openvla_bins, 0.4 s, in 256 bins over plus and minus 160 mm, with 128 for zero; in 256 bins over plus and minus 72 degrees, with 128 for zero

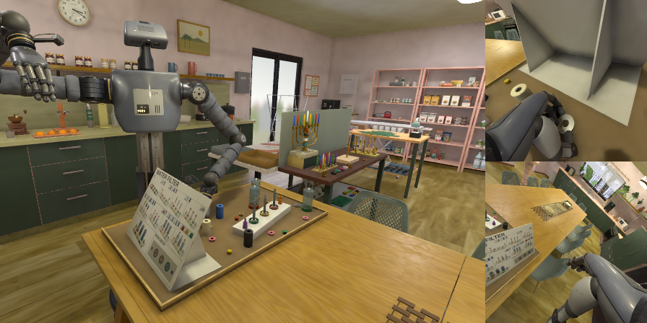R -571 -187 740, -4 96 27, 78 19 -59, 96, tips 15 -12 123, 21 106 124, 4 106 125, -13 107 122, -28 104 102. L -233 286 1156, -43 86 28, -10 -35 93, 19, tips 17 -23 106, 17 -70 107, 6 -44 70, -10 -40 62, -21 -40 56. Base. Camera 1361, 3 -96 -27

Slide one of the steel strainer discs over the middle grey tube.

128 128 128 128 128 128 255 128 128 128 128 128 128 128 128 128 128 128 128 128 128 128 128 125 127 128 128 128 11 128 127 128 128 128 128 128 128 125 128 128 127 128 128 126 128 128 128
